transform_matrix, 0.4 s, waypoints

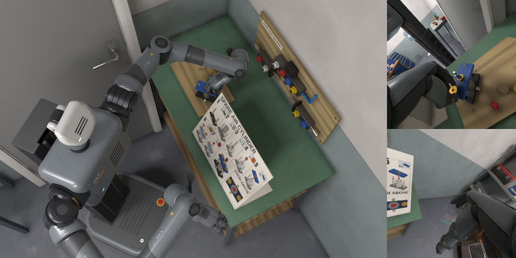R 506 1 295, 0 0 -100, 100 0 0, 96, tips 17 -13 122, 29 106 124, 6 107 125, -18 107 121. L 280 599 112, 1 0 -100, 66 75 0, 17, tips 17 -31 123, 25 -65 124, 6 -63 124, -13 -42 57. Camera 621 -265 1745, -20 35 -91, 91 41 -4
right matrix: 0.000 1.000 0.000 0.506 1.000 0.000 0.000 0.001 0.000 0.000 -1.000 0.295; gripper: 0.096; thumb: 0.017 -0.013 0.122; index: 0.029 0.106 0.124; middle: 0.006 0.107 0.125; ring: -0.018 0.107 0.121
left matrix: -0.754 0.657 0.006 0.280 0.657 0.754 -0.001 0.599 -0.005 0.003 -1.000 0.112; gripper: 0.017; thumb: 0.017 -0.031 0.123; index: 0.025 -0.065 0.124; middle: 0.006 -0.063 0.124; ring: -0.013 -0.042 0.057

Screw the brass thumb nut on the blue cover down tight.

right matrix: -0.001 1.000 0.000 0.505 1.000 0.001 0.000 0.001 0.000 0.000 -1.000 0.296
left matrix: -0.789 0.615 0.010 0.280 0.615 0.789 -0.002 0.599 -0.009 0.005 -1.000 0.112; gripper: 0.022; thumb: 0.017 -0.028 0.123; index: 0.025 -0.068 0.125; middle: 0.006 -0.067 0.124; ring: -0.013 -0.041 0.058
